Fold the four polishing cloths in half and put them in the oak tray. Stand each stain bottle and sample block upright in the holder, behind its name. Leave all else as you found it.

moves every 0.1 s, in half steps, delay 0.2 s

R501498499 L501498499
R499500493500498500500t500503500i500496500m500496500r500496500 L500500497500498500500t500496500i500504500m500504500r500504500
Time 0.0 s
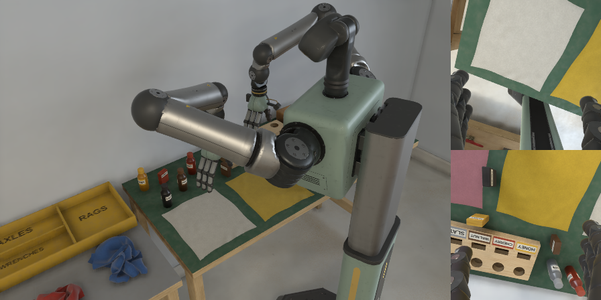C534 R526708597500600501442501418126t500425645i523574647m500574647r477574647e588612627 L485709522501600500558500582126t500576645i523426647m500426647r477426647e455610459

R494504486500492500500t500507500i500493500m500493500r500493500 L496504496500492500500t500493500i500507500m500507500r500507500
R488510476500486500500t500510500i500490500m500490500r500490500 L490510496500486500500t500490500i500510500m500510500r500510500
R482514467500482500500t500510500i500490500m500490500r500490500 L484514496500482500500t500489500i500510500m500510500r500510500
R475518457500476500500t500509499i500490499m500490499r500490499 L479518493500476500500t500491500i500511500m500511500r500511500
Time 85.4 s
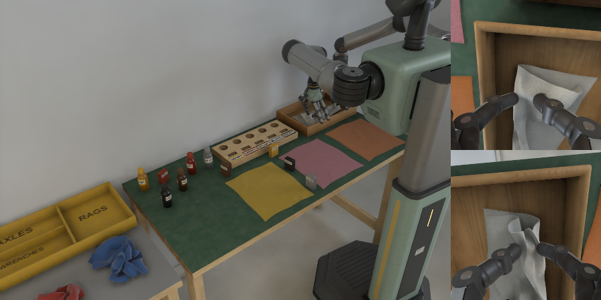C534 R632749719500600499558499418025t500481644i523594636m500523646r477598633e689640689 L596750689500600500442500581026t500522645i523404635m500479646r477405635e563646630

Lt500501500
hold
Li500499500
hold
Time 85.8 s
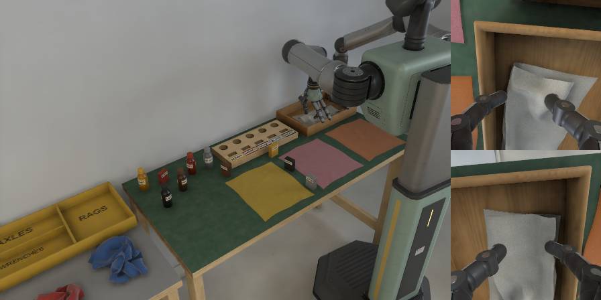C534 R632749719500600499558499418045t500468645i523603629m500530647r477602629e689640689 L596750689500600500442500581044t500532645i523398629m500470647r477397629e563646630

hold
hold
hold
hold
hold
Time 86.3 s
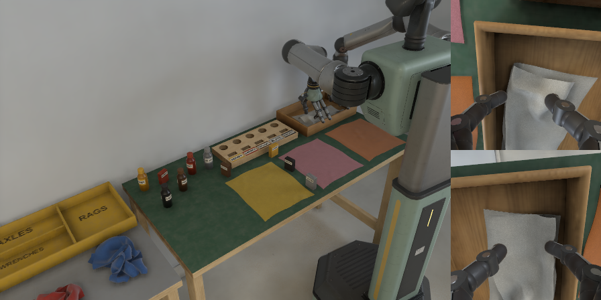C534 R632749719500600499558499418045t500468645i523603629m500530647r477602629e689640689 L596750689500600500442500581045t500532645i523397629m500470647r477397629e563646630

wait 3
R503494494 L499496499500496500500t500499500m500502500
R506490489 L499494499500492500500t500494499i500501501m500510498r500501501
R510486485 L497490500500488500500t500499500i500500499m500502500r500501500
R514482480 L496488501500484500500t500495499i500501500m500507498
R521478476 L494486506500478500500t500501500i500499499m500497500r500499499
R526476472 L496486507500474500500
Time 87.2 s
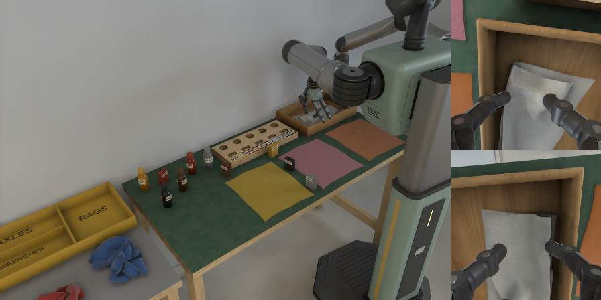C534 R633747718500600500558500418045t500468645i523603629m500530647r477602629e691638690 L595749689500600500438500578036t500529645i523398630m500475646r477398630e563646630

R527478468 L497486506500472500500i500497498m500496501
R527484465500502500500 L497490506501470501500i500496497
R529490464 L496494507503470500500i500498498
R533496462 L497498506503470500500
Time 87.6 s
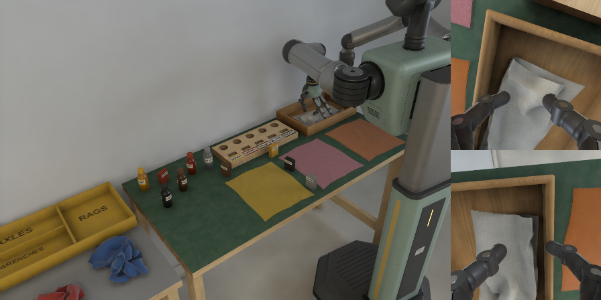C534 R638743712500600500558500418045t500468645i523603629m500530647r477602629e699635690 L594746691500600500424500565039t500529644i523399631m500473646r477397628e563646630

R533498462 L496500504503470500500i500499499
R532498461500502500500 L497500506503472500500
R532498461 L496498504503472500500
R532496461 L496498504503472500500
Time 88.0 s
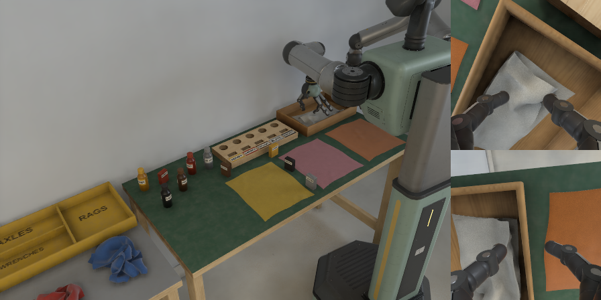C534 R645742705500600500557500418045t500468645i523603629m500530647r477602629e708634689 L594746693500600501411499546040t500530644i523399631m500472646r477397629e563647630

R532496461 L496500504503470500500e510494504
R530498462499502499500 L499500504503470500500
R533500462 L497498506503472500500
R533500459 L497500506503472500500
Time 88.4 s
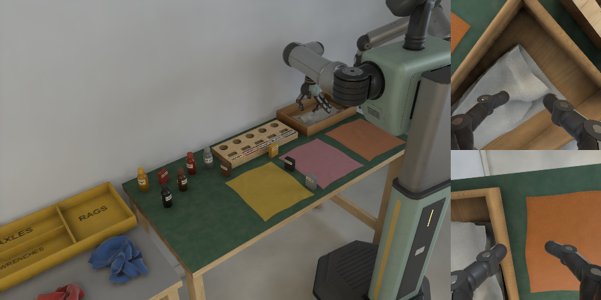C534 R652742697500600500556500417045t500468645i523603629m500530647r477602629e716633688 L593746695499600502403499525040t500530644i523399630m500472646r477397629e564648630

R532498461500502500500 L499500504503472500500
R532496461e538518493 L497500503503470500500
R533496462 L496498504503470500500
R532498461500502500500 L497498506503472500500
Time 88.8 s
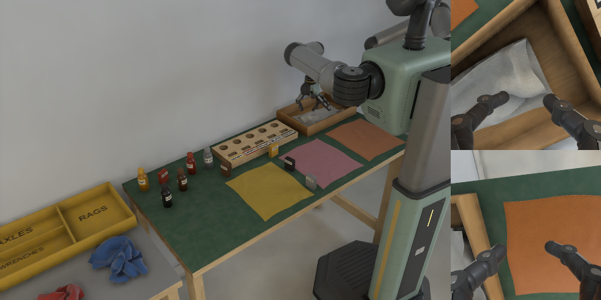C534 R659742689500600500555500417045t500468645i523603629m500530647r477602629e723634687 L593746697498600504400498503040t500530644i523399630m500472646r477397629e565649631

R530498462 L497500506503472500500e513502504
R530498462 L496500504503470500500
R532498461 L496498504503470500500e513494504
R533500462500502500500 L497498506504470499500
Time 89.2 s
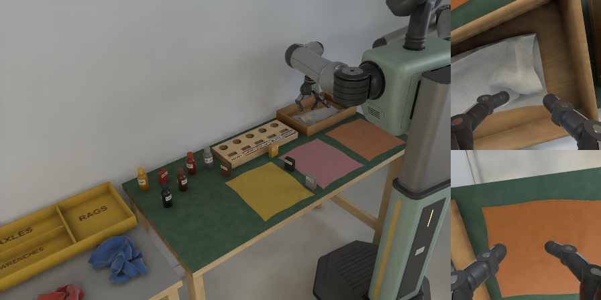C534 R667742681500600500554500416045t500468645i523603629m500530647r477602629e731637685 L592747699497600505402498481040t500530644i523399630m500472646r477397629e566650631

R527504468 L497498506504472499500
R521510473e513504496 L496500504503472500500
R516520479 L496504504501474501500
R510526485 L499506504503478500500
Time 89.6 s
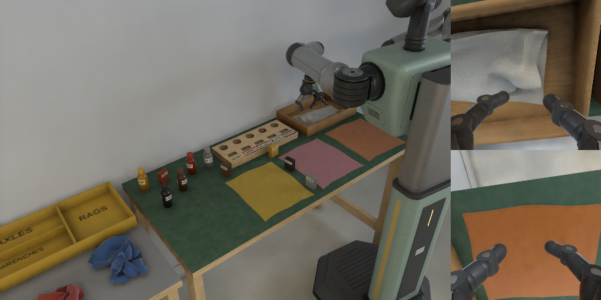C534 R673742674500600500554501416045t500468645i523603629m500530647r477602629e738638682 L592746700496600506409499459040t500530644i523399630m500472646r477397629e567650631

R504526490 L499510501503484500500
R501522496e499524501 L496512501501488499500
R500516497e503526500 L497514500500494500500
R499510499e503520500 L499512499
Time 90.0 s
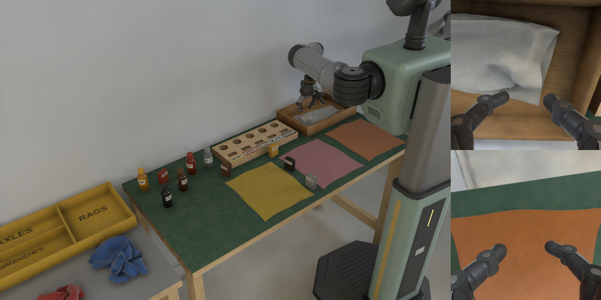C534 R676748671500600500554500416045t500468645i523603629m500530647r477602629e739641682 L591748702495600507417500444040t500530644i523399630m500472646r477397629e569652632

R500504497
L499502496
L499500496
hold
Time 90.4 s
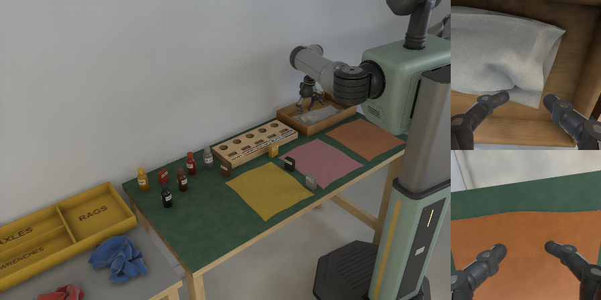C534 R676751671500600500554500416045t500468645i523603629m500530647r477602629e739645682 L591751703495600507419499442040t500530644i523399630m500472646r477397629e571653632

hold
L499502496
L499506496
L497514497
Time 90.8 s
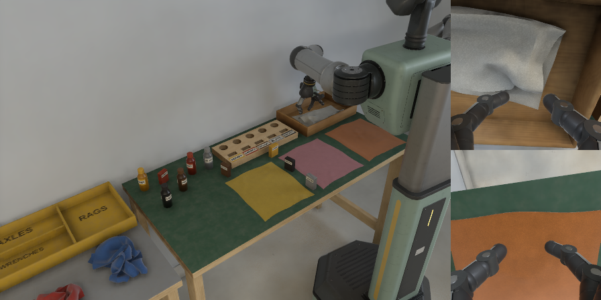C534 R676751671500600500554500416045t500468645i523603629m500530647r477602629e739645682 L591751703495600507419499442040t500530644i523399630m500472646r477397629e571654632

L496518499
L497520500501500499500
L497520500
L497520497
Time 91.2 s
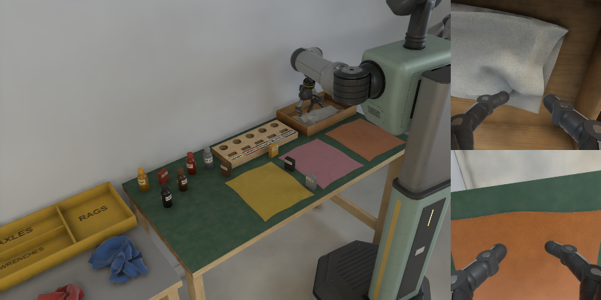C534 R676751671500600500554500416045t500468645i523603629m500530647r477602629e740645682 L590755703495600507419499442040t500530644i523399630m500472646r477397629e572656633

L497518497
L499512499
L499508499
hold
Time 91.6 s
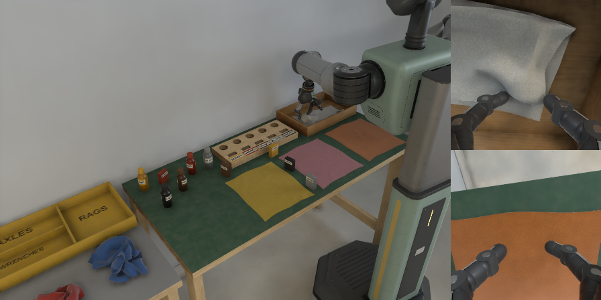C534 R676751671500600500554500416045t500468645i523603629m500530647r477602629e740645682 L590759703495600507419500442040t500530644i523399630m500472646r477397629e573659633

hold
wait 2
Lt500497500i500499499m500503500
Lt500496500m500505500
hold
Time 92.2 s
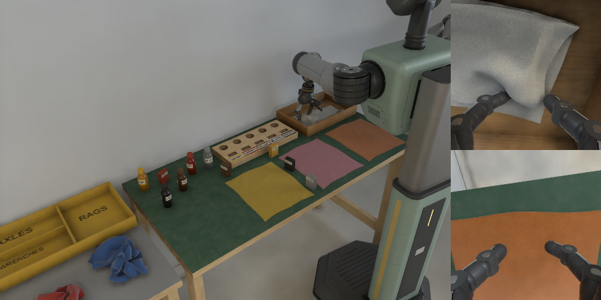C534 R676751671500600500554500416045t500468645i523603629m500530647r477602629e739645682 L590760703495600507419500442040t500530644i523399630m500472646r477397629e573660633

Lt500496500m500505500
Lt500496500m500505500
Lt500496500
Lt500496500m500505500
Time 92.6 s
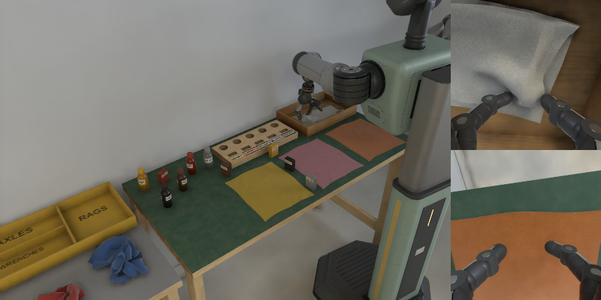C534 R676751671500600500554500416045t500468645i523603629m500530647r477602629e739645682 L590760703495600507419500442030t500526644i523399631m500478646r477397629e573659633

Lt500496500m500505500
Lt500496500
Lt500496500m500505500
Lt500496500m500505500
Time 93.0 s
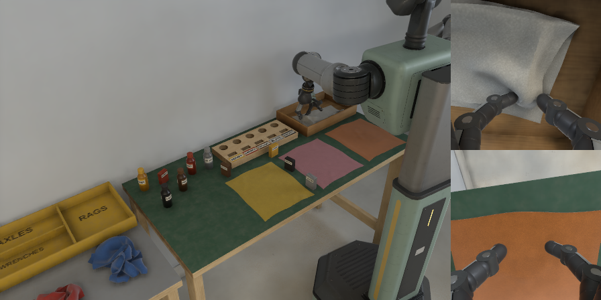C534 R676751671500600500554500416045t500468645i523603629m500530647r477602629e739645682 L590760703495600507419500442020t500521644i523399631m500483646r477397629e573659633

Lm500505500
Lt500496500m500505500
Lm500505500
Lt500496501m500505500
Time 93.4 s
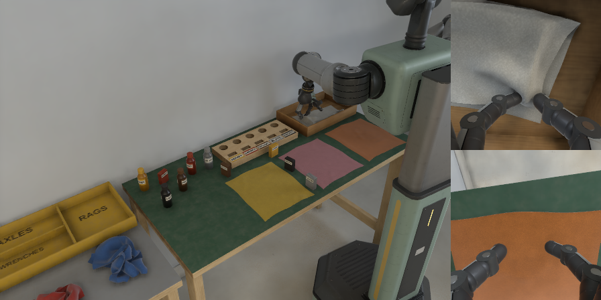C534 R676751671500600500554500416045t500468645i523603629m500530647r477602629e739645682 L590760703495600507419500442011t500517644i523399631m500489647r477397629e573659633

Lt500496501m500505500
Lt500496500m500505500
Lt500495500m500505500
Lt500494500m500506500
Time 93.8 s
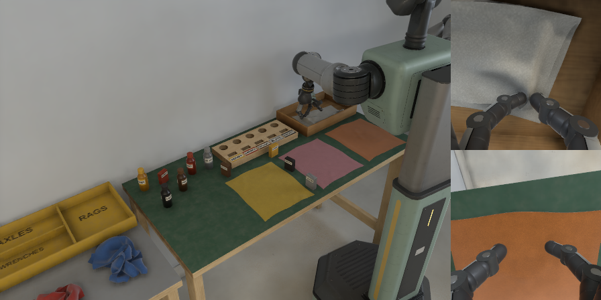C534 R676751671500600500554500416045t500468645i523603629m500530647r477602629e739645682 L590760703495600507419500442002t500513645i523399631m500494647r477397629e573659633

hold
Lt500495499m500504498
Lt500485493i500500499m500523488r500503503
Lt500473484i500502502m500539472r500506505
Lt500465476i500505504m500549457r500506505
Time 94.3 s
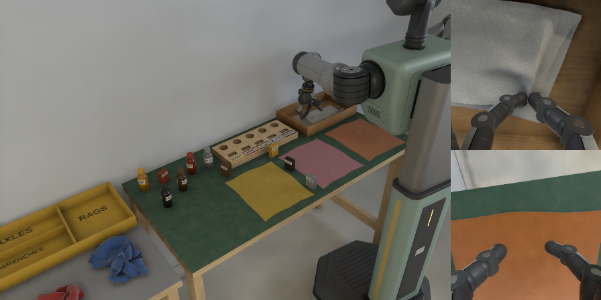C534 R676751671500600500554500416045t500468645i523603629m500530647r477602629e739645682 L590760703495600507419500442000t500512647i523399631m500494649r477397629e573659633

Li500506505r500506505
Li500506505r500506505
Li500506504r500506505
Lr500507505
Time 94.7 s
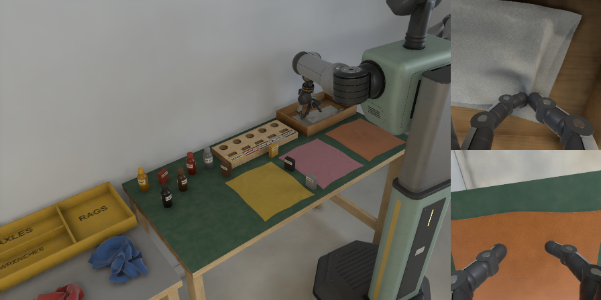C534 R676751671500600500554500416045t500468645i523603629m500530647r477602629e739645682 L590760703495600507419500442000t500511646i523404635m500495648r477403634e573659633

Li500502501
hold
Li500497498r500502501
Lr500502501
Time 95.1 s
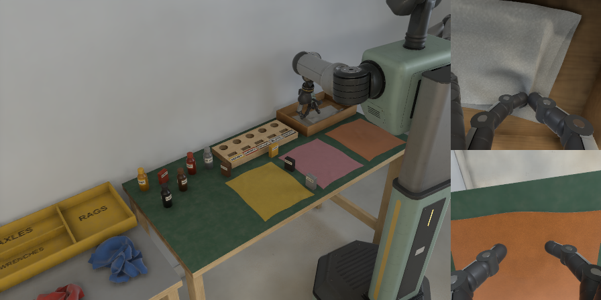C534 R676751671500600500554500416045t500468645i523603629m500530647r477602629e739645682 L590760703495600507419500442000t500511646i523414642m500495648r477410640e573659633

Lr500503502
Lr500504502
hold
Lr500501501
Lr500502501
Lr500501501
Lr500499499
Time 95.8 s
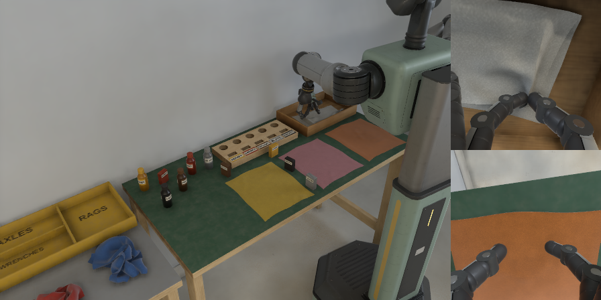C534 R676751671500600500554500416045t500468645i523603629m500530647r477602629e739645682 L590760703495600507419500442000t500511646i523415642m500495648r477416643e573659633

Lr500499499
Lr500498499
Lr500501500
hold
Lr500500499
Lr500502501
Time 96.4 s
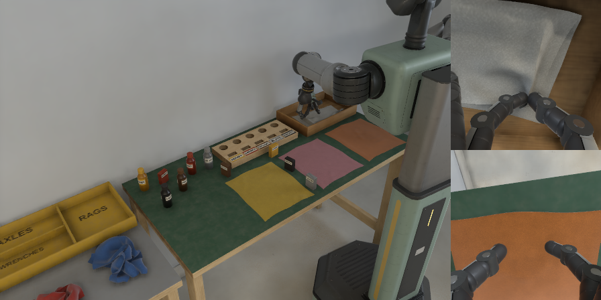C534 R676751671500600500554500416045t500468645i523603629m500530647r477602629e739645682 L590760703495600507419500442000t500511646i523415642m500495648r477415642e573659633

Lr500504502
hold
hold
L497494497r500502501
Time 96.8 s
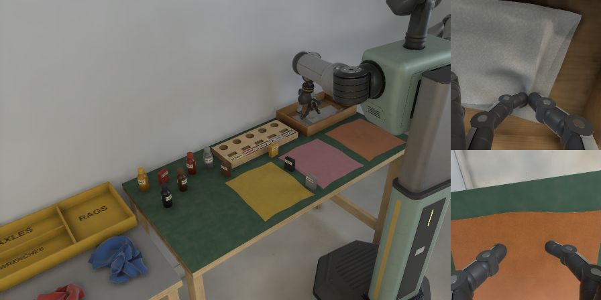C534 R676751671500600500554500416045t500468645i523603629m500530647r477602629e739645682 L590760703495600507419500442000t500511646i523415642m500495648r477419644e573659633

L496492499501500501500
L493488501504500501500
L491484503506500503500r500501500
L490484504
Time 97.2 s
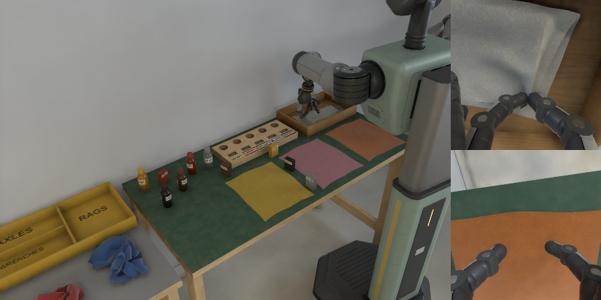C534 R676751671500600500554500416045t500468645i523603629m500530647r477602629e739645682 L589759704494600508419500442000t500511646i523414642m500495648r477421645e573659633

L490488507503502503500
L489492508503502503500
L487494510504500501500
L486496508504500501500
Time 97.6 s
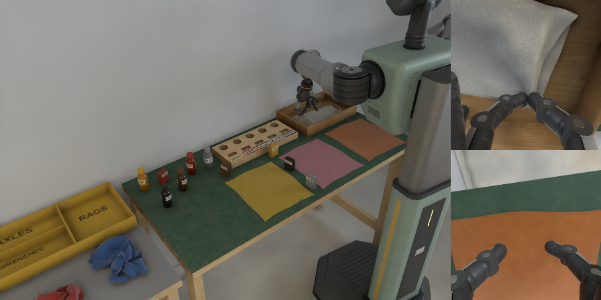C534 R676751670500600500554500416045t500468645i523603629m500530647r477602629e739645682 L587757706493599511418500443000t500511646i523414642m500495648r477422645e572657632

L487498507503500503500
L491498506
L496498501
L496498499
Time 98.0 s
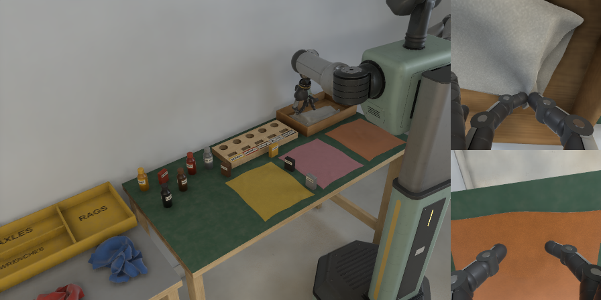C534 R676751671500600500554500416045t500468645i523603629m500530647r477602629e740645682 L584757708491599512418500442000t500511646i523414642m500495648r477422645e573657633

L497498497503500500500
hold
L499498496
hold
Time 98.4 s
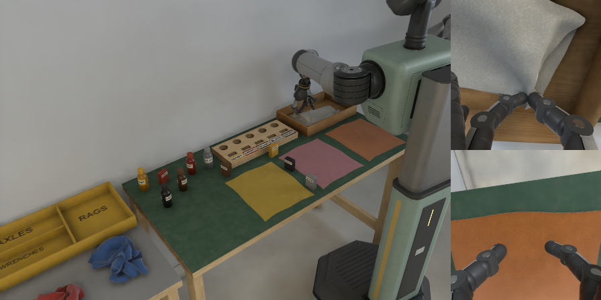C534 R676751671500600500554500416045t500468645i523603629m500530647r477602629e740645682 L584757709491599513418500442000t500511646i523414642m500495648r477422645e573658633

Li500496497m500548459
Lt500475484m500537472r500495497
Lt500498495i500488492m500507492r500486492
Lt500517499i500484488m500480499r500478486
Lt500521500i500484487m500474499
Lt500522501i500490492m500473501r500488491
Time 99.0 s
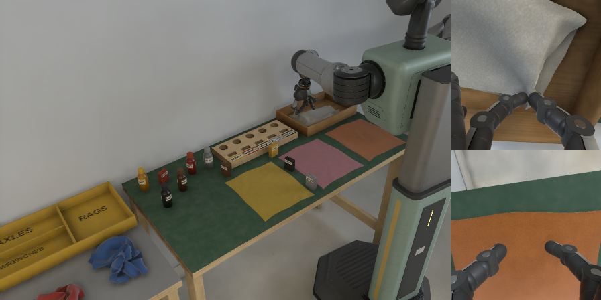C534 R676751671500600500554500416045t500468645i523603629m500530647r477602629e740645682 L584757709491599513418500442000t500512645i523413641m500495647r477417642e572658633

Lt500512500i500496496m500486500
Lt500504500i500496496m500496500
Li500496496
Li500496496
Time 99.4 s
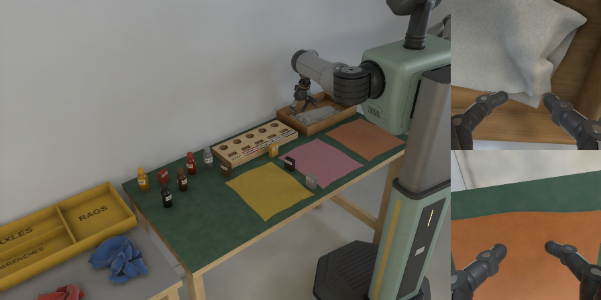C534 R676751671500600500554500416045t500468645i523603629m500530647r477602629e740645682 L584757709491599513418500442044t500531645i523400632m500469646r477399630e572658633

hold
L499496496
L499494496
L500490497
L501488496499502499500i500496496
L501484493497504500500
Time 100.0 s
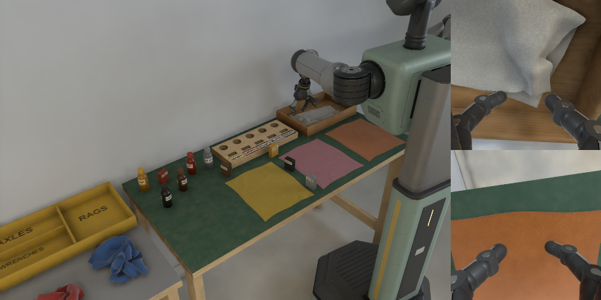C534 R676751671500600500554500416045t500468645i523603629m500530647r477602629e740645682 L584756709491599513418500442045t500532645i523401633m500469646r477398629e572657632

L501482493497504500500
L503478494497506500500i500496496
L501476493499506499500
L503474492499506499500
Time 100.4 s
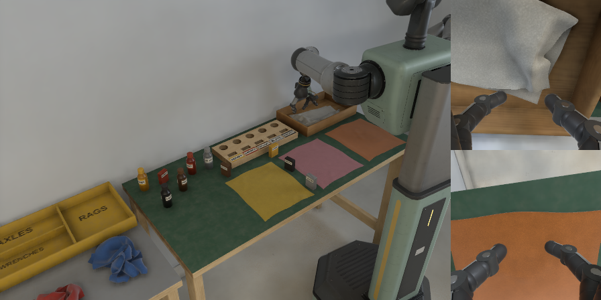C534 R676751671500600500554500416045t500468645i523603629m500530647r477602629e740645682 L584753708492599512417500445045t500532645i523402633m500469646r477398629e572655633

L503474492497506500500
L501474493496506499500i500496496
L503476494496506499500
L503478494497506500500
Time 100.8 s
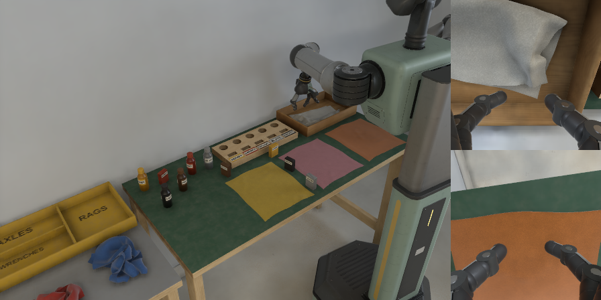C534 R676751670500600500554500416045t500468645i523603629m500530647r477602629e740645682 L585748708493599510414499449045t500532645i523402633m500469646r477398629e571652633

L501480493499506499500
L500484494499504499500i500496496
L500488494
L500492494500502500500
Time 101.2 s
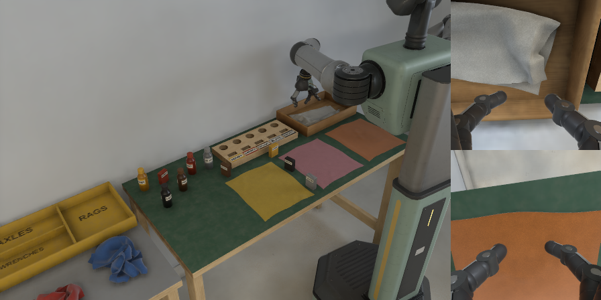C534 R676751671500600500554500416045t500468645i523603629m500530647r477602629e740645682 L586743707494599509412499453045t500532645i523402633m500469646r477398629e571649633

L500494494500502500500
Li500496496
L500496497
hold
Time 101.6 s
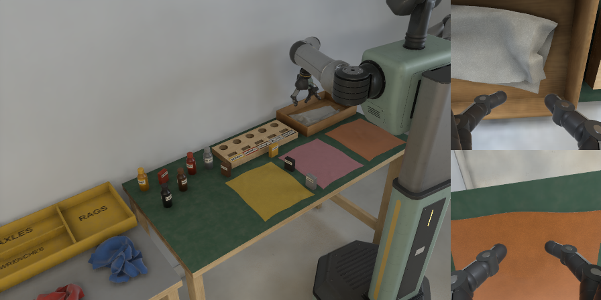C534 R676751671500600500554500416045t500468645i523603629m500530647r477602629e740645682 L586742707494599509411499454045t500532645i523402634m500469646r477398629e570648633

L499498496
Lt500499500i500495495m500501500
L497502494t500495500m500504500
L496508496500496500500
L494514497500494500500t500495500m500504500
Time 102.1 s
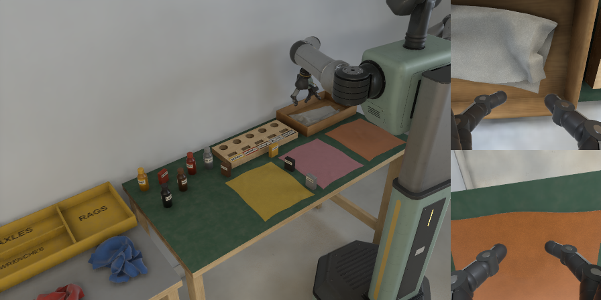C534 R676751671500600500554500416045t500468645i523603629m500530647r477602629e740645682 L586742707494599509411499454044t500531645i523403634m500470646r477398629e571648633

L492518497503492500500t500495500m500504500
L489522497503490500500t500496500m500504500
L486526497503488500500t500497500m500504500
L489528497503490500500t500493498i500496496m500510497r500501501
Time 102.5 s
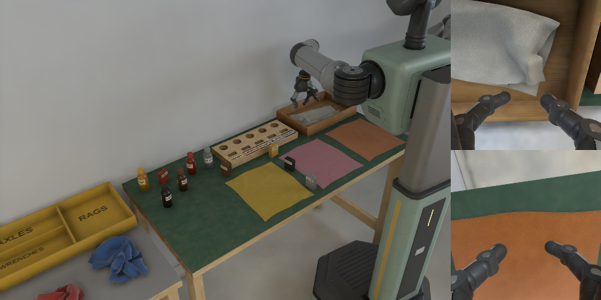C534 R676751671500600500554500416045t500468645i523603629m500530647r477602629e740645682 L584746707494599509414499449033t500526645i523402633m500475646r477398629e571650633

L489528497503492500500t500499500i500495496m500500501r500499500
L492528497501494499500t500498500m500502500
L494528497500496500500t500502501i500497498m500497502
L499524496i500497497
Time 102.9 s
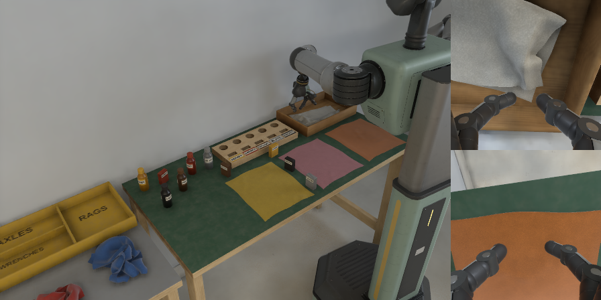C534 R676751671500600500554500416045t500468645i523603629m500530647r477602629e740645682 L582752707493599510418500443024t500522644i523401633m500480646r477398629e571655632

L501520496
L500514497
L499510496
L499504496
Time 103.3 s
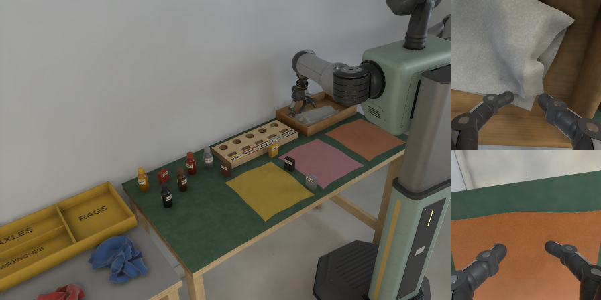C534 R676751671500600500554500416045t500468645i523603629m500530647r477602629e740645682 L582758707493599509418499442027t500523645i523398630m500478647r477397629e573659633

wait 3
L499498496
L499500496
L499502496
L500504494
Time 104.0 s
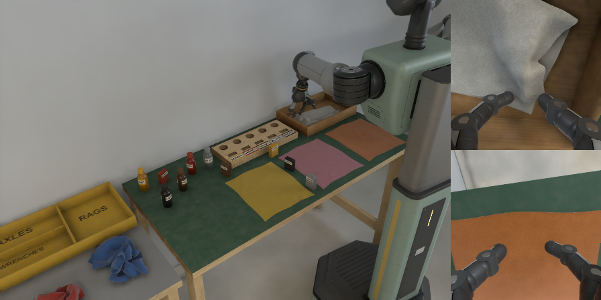C534 R676751671500600500554500416045t500468645i523603629m500530647r477602629e740645682 L582759707493599509418499442027t500523645i523397629m500478647r477397629e574660633

L501504496
L500502497
L499502496503500500500
L499504496
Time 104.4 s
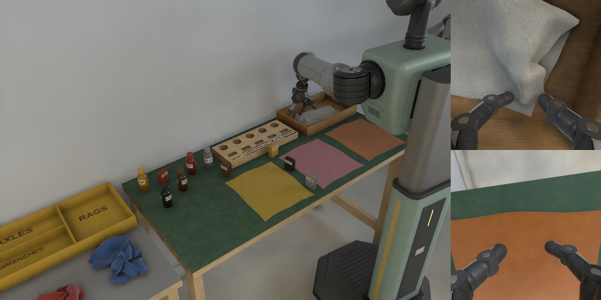C534 R676751671500600500554500416045t500468645i523603629m500530647r477602629e740645682 L582760707493599509418499442027t500523645i523397629m500478647r477397629e575661633

L499504496
L500502497
L501502496
L500504494
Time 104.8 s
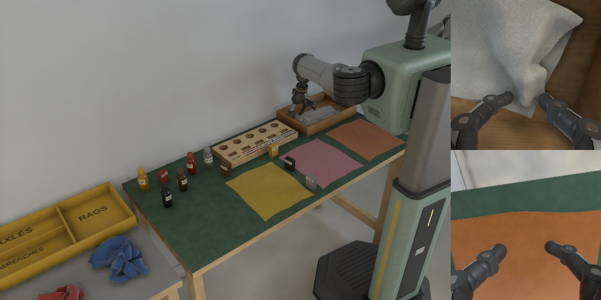C534 R676751670500600500554500416045t500468645i523603629m500530647r477602629e740645682 L581761708493599510418500442027t500523645i523397629m500478647r477397629e574661632

L499504496
L499498496
hold
hold
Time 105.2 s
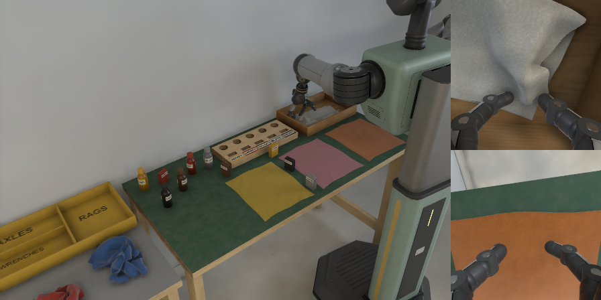C534 R676751670500600500554500416045t500468645i523603629m500530647r477602629e740645682 L582762708493599511418500442027t500523645i523397629m500478647r477397629e574662632

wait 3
Lm500500499
L499496496
L499494496
L499494496
L500496494m500500501
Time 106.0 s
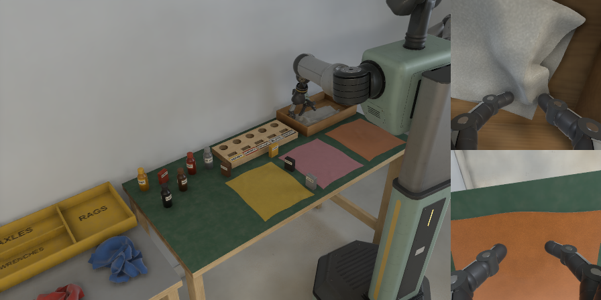C534 R676751671500600500554500416045t500468645i523603629m500530647r477602629e739645682 L582762708493599510418500442027t500523645i523397629m500478646r477397629e574662632

hold
hold
Lt500498500m500502500
Lt500495500m500505500
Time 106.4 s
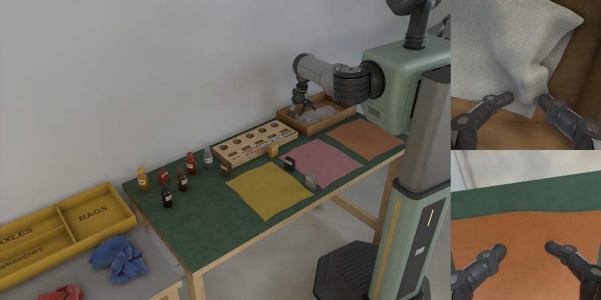C534 R676751671500600500554500416045t500468645i523603629m500530647r477602629e740645682 L582761708493599510418500442027t500523645i523397629m500478647r477397629e574661632

Lt500495500m500506500
Lt500495500m500506500
Lt500495500m500506500
Lt500495500m500506500
Lt500495500m500506500
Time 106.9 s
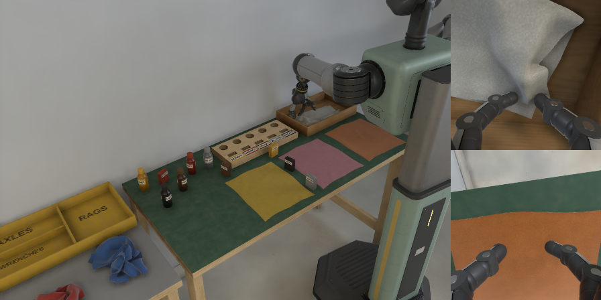C534 R676751671500600500554500416045t500468645i523603629m500530647r477602629e740645682 L582761708493599510418500442016t500518645i523397629m500484647r477397629e574661632

Lt500495500m500506500
Lt500495500m500506500
Lt500495500m500506500
Lt500495500m500506499
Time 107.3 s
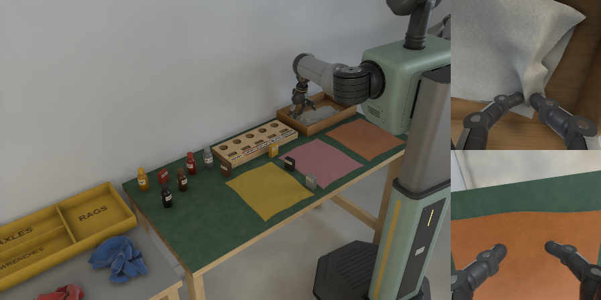C534 R676751671500600500554500416045t500468645i523603629m500530647r477602629e740645682 L582761708493599510418500442004t500513645i523397629m500491647r477397629e574661632

Lt500494500m500507499
Lt500493499m500505499
Lt500491496i500501501m500514494r500501501
Lt500478488i500505504m500533480r500504503
L499498496t500467479i500506505m500547463r500506505
Lt500465476i500506505m500549458r500506505
